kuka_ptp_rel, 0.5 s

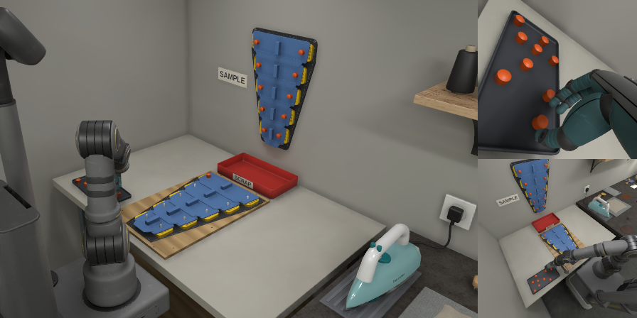R joints -56 3 -6 124 18 17 -24, 303 344 38, 0 1 -100, 52 86 0, 32, tips 13 17 105, 18 62 106, 4 62 106. Torso joints 483. Base. Camera -379 -830 809, 66 60 -44, 69 -73 4

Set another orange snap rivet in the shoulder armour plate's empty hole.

PTP_REL {A1 0.74, A2 2.88, A3 0.81, A4 0.38, A5 2.79, A6 -2.67, A7 -3.08}
GRIP(21.0)
SET_thumb({thumb_x -0.2, thumb_y 4.8, thumb_z 0.0})
SET_index({index_x -0.1, index_y -6.4, index_z 0.7})
SET_middle({middle_x 0.0, middle_y -5.8, middle_z 0.0})
